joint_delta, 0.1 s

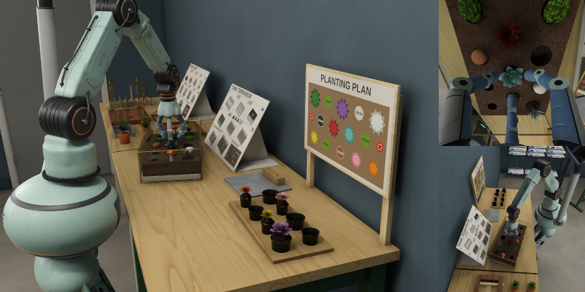R joints -44 31 106 -5 40 92, 348 343 124, 0 1 -100, 71 -70 0, 51, tips 0 -34 147, 29 16 146, -30 17 147. Torso joints 317. Base. Camera 60 -1293 626, 27 91 -32, 95 -30 -4

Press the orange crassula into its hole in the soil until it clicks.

R527465518504515424499t500501500i500500500m500500500 B500500500
